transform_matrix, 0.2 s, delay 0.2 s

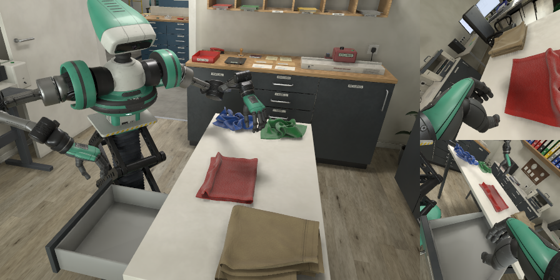R 406 -292 920, 6 6 -100, 30 95 7, 30, tips 15 24 124, 21 70 126, 4 69 125, -12 70 121, -28 72 109. L 505 356 952, 6 0 -100, -98 18 -5, 40, tips 15 -19 124, 21 -74 125, 4 -75 125, -12 -75 121, -27 -77 109. Base. Camera 1321 -532 1520, -69 56 -47, 62 78 2
right matrix: -0.952 0.300 0.058 0.406 0.303 0.951 0.058 -0.292 -0.037 0.073 -0.997 0.920; gripper: 0.030; thumb: 0.015 0.024 0.124; index: 0.021 0.070 0.126; middle: 0.004 0.069 0.125; ring: -0.012 0.070 0.121; little: -0.028 0.072 0.109
left matrix: -0.183 -0.982 0.055 0.505 -0.983 0.183 0.001 0.356 -0.011 -0.054 -0.998 0.952; gripper: 0.040; thumb: 0.015 -0.019 0.124; index: 0.021 -0.074 0.125; middle: 0.004 -0.075 0.125; ring: -0.012 -0.075 0.121; little: -0.027 -0.077 0.109
base: 0.000 0.000 0.000

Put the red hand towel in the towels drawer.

right matrix: -0.977 0.214 0.010 0.447 0.214 0.977 0.000 -0.262 -0.010 0.002 -1.000 0.934; index: 0.021 0.069 0.126; little: -0.027 0.072 0.109
left matrix: -0.183 -0.982 0.055 0.505 -0.983 0.183 0.000 0.357 -0.010 -0.054 -0.998 0.952; index: 0.022 -0.073 0.125
base: 0.000 0.000 -0.001
